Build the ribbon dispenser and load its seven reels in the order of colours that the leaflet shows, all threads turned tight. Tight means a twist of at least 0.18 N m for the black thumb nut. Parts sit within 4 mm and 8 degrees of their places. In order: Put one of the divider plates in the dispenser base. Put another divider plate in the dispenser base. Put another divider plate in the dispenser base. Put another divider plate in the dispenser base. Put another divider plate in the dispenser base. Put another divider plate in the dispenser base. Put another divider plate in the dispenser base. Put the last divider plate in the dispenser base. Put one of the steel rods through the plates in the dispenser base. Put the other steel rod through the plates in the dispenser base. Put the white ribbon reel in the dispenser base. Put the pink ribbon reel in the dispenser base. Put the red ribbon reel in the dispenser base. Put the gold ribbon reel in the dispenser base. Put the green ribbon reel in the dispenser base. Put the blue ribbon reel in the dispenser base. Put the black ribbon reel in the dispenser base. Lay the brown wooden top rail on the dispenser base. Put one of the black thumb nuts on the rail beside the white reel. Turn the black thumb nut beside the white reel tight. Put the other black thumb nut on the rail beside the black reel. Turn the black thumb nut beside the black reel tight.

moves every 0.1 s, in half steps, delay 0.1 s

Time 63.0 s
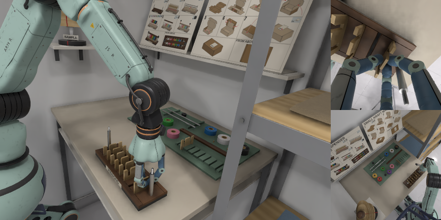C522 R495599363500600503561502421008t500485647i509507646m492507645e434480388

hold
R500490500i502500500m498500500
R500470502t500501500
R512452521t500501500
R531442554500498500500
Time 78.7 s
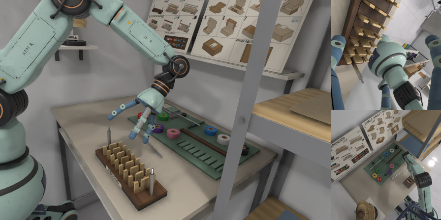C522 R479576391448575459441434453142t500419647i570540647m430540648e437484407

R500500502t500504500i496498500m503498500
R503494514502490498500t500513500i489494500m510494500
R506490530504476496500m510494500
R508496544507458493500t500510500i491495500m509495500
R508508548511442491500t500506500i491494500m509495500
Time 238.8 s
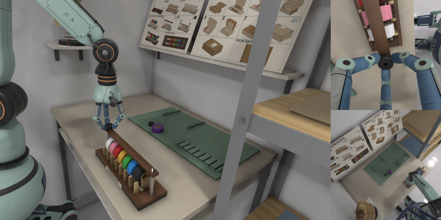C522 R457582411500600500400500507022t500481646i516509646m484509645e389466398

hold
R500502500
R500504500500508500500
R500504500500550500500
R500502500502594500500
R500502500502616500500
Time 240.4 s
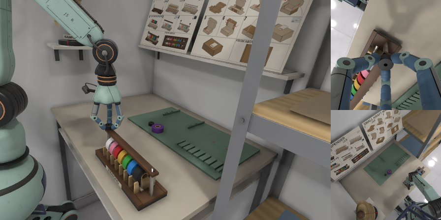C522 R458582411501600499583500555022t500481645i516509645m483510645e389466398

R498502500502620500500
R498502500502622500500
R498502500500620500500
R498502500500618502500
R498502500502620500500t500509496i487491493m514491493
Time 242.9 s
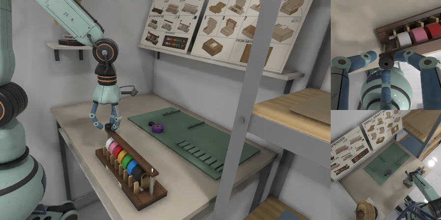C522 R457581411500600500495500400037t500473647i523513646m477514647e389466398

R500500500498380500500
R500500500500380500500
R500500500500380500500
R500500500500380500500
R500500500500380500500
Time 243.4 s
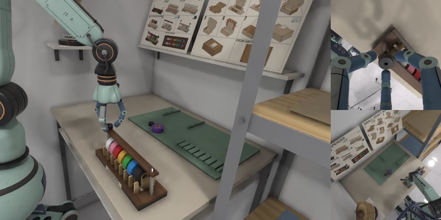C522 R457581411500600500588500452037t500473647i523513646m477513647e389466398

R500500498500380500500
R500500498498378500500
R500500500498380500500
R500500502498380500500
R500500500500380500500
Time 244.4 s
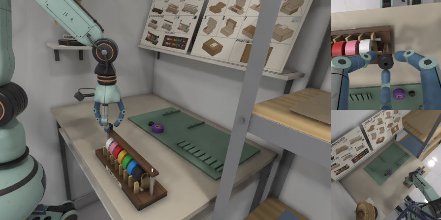C522 R457581411500600500482500598037t500473647i523513646m477513647e389466398

R500500500498382500500
R500502500498380500500t500505500
R500502500500382500500t500504500i496498500m503498500
R500502500500398500500t500506498i494496498m508496497
R500500500500480500500t500512495i486492493m516491492
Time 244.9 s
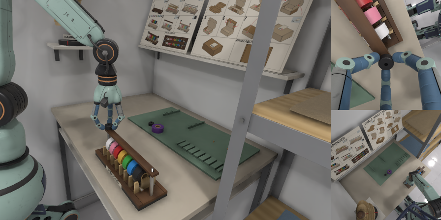C522 R458582411500600500404500528026t500479647i518511646m481510647e390466398

R500500500500568500500t500510495m515492492
R500500500500612500500t500508496i489494495m512493494
R500500500500620500500t500507497i490496496m510493495
R500500498500622500500i489496495
R500498498500620500500t500508496m511492494
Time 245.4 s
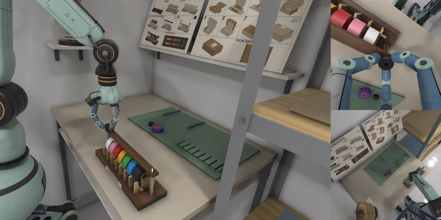C522 R458582411500600500446500584022t500481646i518509646m484510646e390466398

R498498500500618500500
R498500500500620500500
R500500500500622500500i488495495
R500500500502620500500t500509496i487494494m512491493
R498498500502620500500t500510496i486494493m513491493
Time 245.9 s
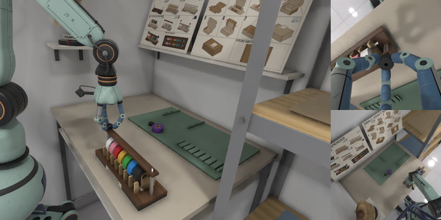C522 R458582411500600500552500586022t500481645i517509646m484510646e390466398

R498498500500620500500
R500500500500618500500
R500500500500620500500
R500500500500620500500t500509496i487495494m512491493
R500500500500620500500
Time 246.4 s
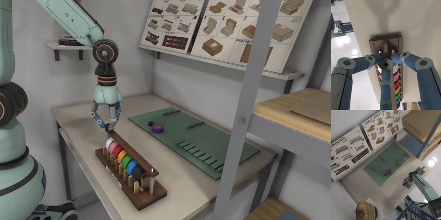C522 R457582411500600500600500491022t500481646i517509646m484510646e390466398

R500498500502620500500
R500500500502620500500m511491494
R500500500500618500500t500508497
R500498500500618500500
R500500500500620500500
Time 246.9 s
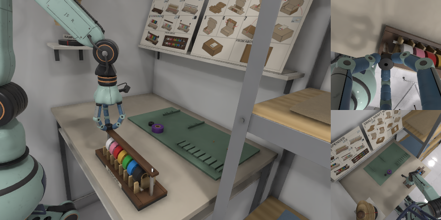C522 R458582411500600500535500406022t500481646i517509646m483509646e390466398

R500500500500620500500i488496495m511492494
R500500500500622500500
R500500500500620500500t500506497i492497496m508495496
R500500500500620500500t500502499i497499499m503498499
R500500500500612500500t500499500i501500500m499500500
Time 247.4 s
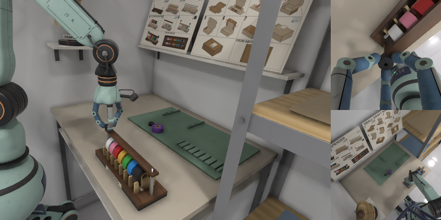C522 R458582411500600500431500428023t500481646i517510646m483509646e390466398

R500500500500570500500t500497500i503502500m497501500
Rt500495500i504503500m496502500
R500500500500504500500t500494500i505504500m494503500
Rm496503500
hold
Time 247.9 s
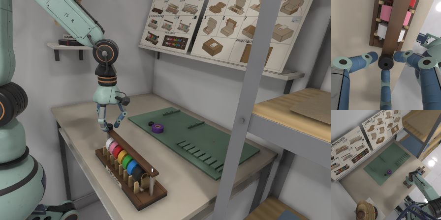C522 R458582411500600500407500463034t500475646i522512646m478512646e390466398

R500500500500490500500
R500500500500450500500i500500501
R500498500498406500500
R500498500498384498500
R500498500500380500500
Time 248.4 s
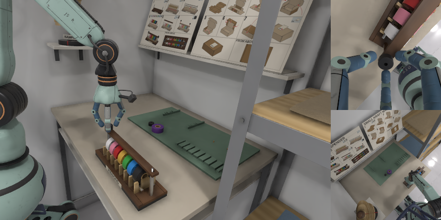C522 R458582411500600500435500424038t500473646i523514647m477513646e390466398

R500500500500382500500
R500500500500380500500
R500500500500380500500
R500500500500380500500
R500500500500380500500
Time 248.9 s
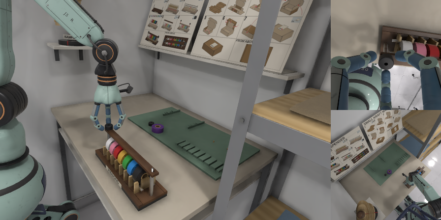C522 R458582411500600500539500408038t500473646i523514647m477513646e389466398

R500500500498382500500
R500500498498380500500
R500500498500380500500
R500500500500378500500
R500500500498382500500
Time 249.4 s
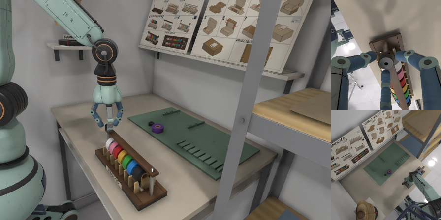C522 R457582411500600500600500495038t500473646i523513647m477513646e389466398

R500500500498380500500
R500500500500380500500
R500500500500380500500
R500500500498380500500
R500500500498378500500
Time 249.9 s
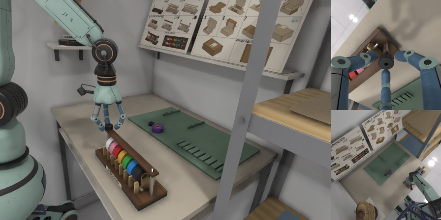C522 R457582411500600500548500588038t500473646i523513647m477513646e389466398

R500500500498378500500
R502500500500380500500
R502500500500382500500t500504500i495497500m504498500
R500500500498382500500
R500502500498380500500m504498500
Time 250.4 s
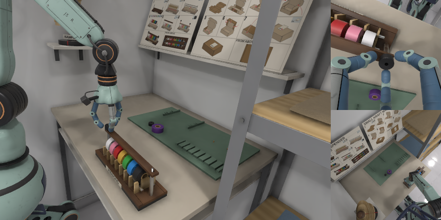C522 R458582411500600500442500581034t500475646i521512647m478513646e389466398

R500502500500380500500t500504500i496498499m504498500
R500502500500396500500t500501500i496498499m502498499
R500500500500478500500t500509496i487492493m512493494
R500500500500568500500t500516492i478487487m521488487
R500500500500612500500i479488487
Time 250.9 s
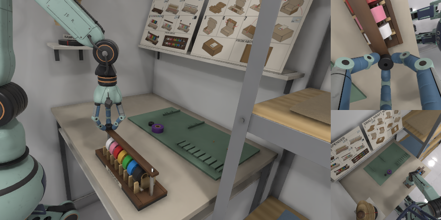C522 R458582411500600500405500532023t500480645i516509646m483510645e390466398

R500498500500622500500i479489487m520488488
R500498500500620500500t500514493i478489487
R500498500500620500500
R500498500500620500500
R500498498500622498500
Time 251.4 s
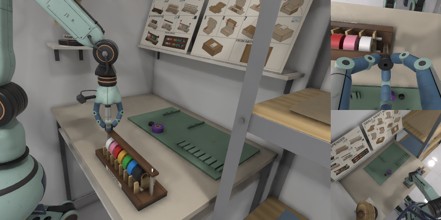C522 R457582411500600500487500599021t500481645i516509645m484510645e390466398

R500498498500620498500
R500498498502620500500
R500498498502620500500
R500498498500620500500
R500498500500620500500
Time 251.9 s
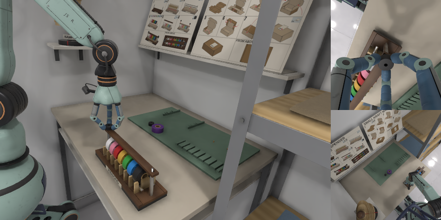C522 R457582411500600500584500554021t500481645i516509646m484510645e390466398

R500498498502620500500
R500498498502618500500
R498498500500620500500
R498498500500622500500
R500498500500620500500
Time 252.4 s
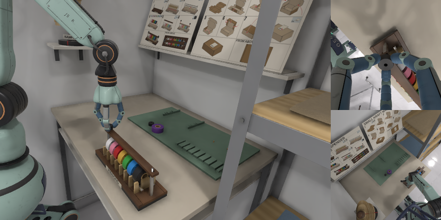C522 R458582411500600500586500449021t500481645i516509646m484510645e390466398

R500500500500620500500t500513494i478490487m519487489
R498500500502618500500
R498498500502620500500
R498498500500620500500
R500500500500620500500
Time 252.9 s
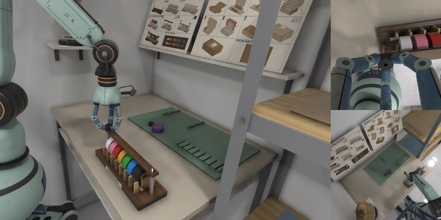C522 R458582411500600500491500400021t500481645i516509646m484509645e390466398

R500500500500620500500t500510496i484493491m514491492
R500500502500620500500t500503499i494497498m505497498
R500500502500612500500t500499500i501501500m499501500
R500500502500572500500t500497500i503502500m497501500
R500500500t500496500i503502500m497501500
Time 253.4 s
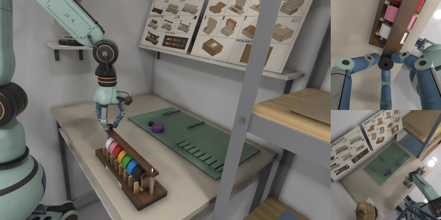C522 R458582411500600500409500458024t500480645i517510646m482511646e390466398

R500500500
Rt500499500
R500500500500492500500t500499500i503502500m498502500
R500500500500450500500t500498501m497502501
R500498500500406500500t500497501i503502500
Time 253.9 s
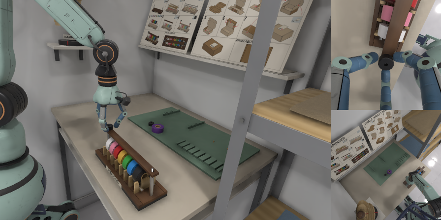C522 R458582411500600500410500456031t500476645i521512646m479512646e390466398

R500498500500386500500
R500498500500380500500
R498500500500380500500
R498500500500380500500
R500500500500380500500
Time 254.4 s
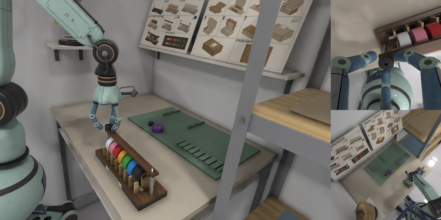C522 R457582411500600500495500400036t500474646i523513646m477513647e390466398

R500500500500378500500
R500500500500378500500
R500500498500380500500
R500500498500380500500
R500500500500380500500
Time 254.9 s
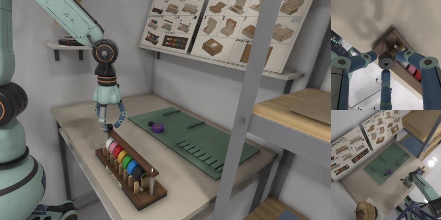C522 R457582411500600500588500452036t500474646i523513646m477513647e389466398

R500500500498380500500
R500500500498380500500
R500500500500380500500
R500500500500382500500
R500500500500378500500
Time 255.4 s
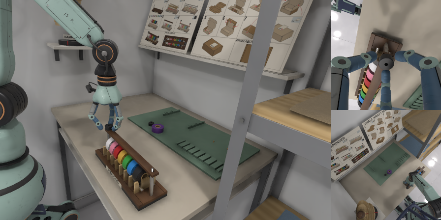C522 R457582411500600500581500558037t500474646i523513646m477513647e389466398

R502500500498380500500
R502500500498380500500
R500500500500380500500
R500500500500380500500
R500500500500380500500t500504500i497498500m504497500
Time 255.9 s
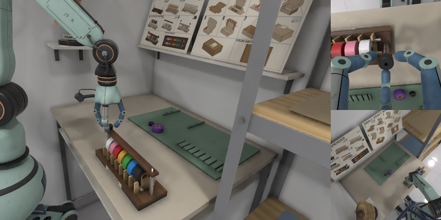C522 R458582411500600500482500598037t500474646i523513646m477513647e390466398

R500500500498382500500
R500500500498380500500i497498501m505497500
R500502500500380500500t500504501i496498501
R500502500500396500500t500499500i499500500
R500500500500480500500t500505498i493496496m508496496
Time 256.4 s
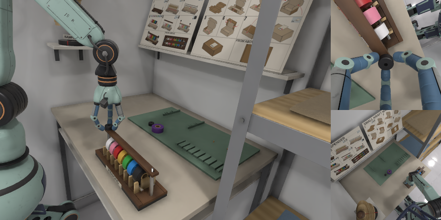C522 R458582411500600500404500528027t500479647i519511647m481510647e390466398

R500500500500570500500t500507497i491495495m512494495
R500500500500612500500t500509496i489493494m514493493
R500500500500618500500t500513494i483491491m518488489
R500500498500620500500i483492491
R500498498500620500500
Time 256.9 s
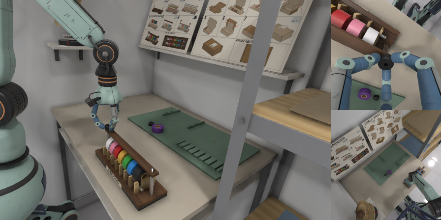C522 R458583411500600500445500584022t500481645i517508645m485511646e390466398

R500498498500622500500i483493492m516487490
R500498498502620500500
R498498498502618498500t500511495
R498498500500620500500
R500498500500620500500
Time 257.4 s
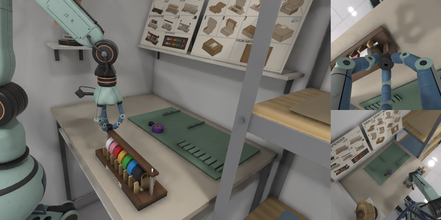C522 R458583411501600500552500586022t500481645i517509645m484510646e390466398

R500498498500620500500i485494492m515488490
R498498500502622500500m515488491
R498498500502620500500t500510495m514488491
R498498500500620500500i485495493
R500498500500618500500
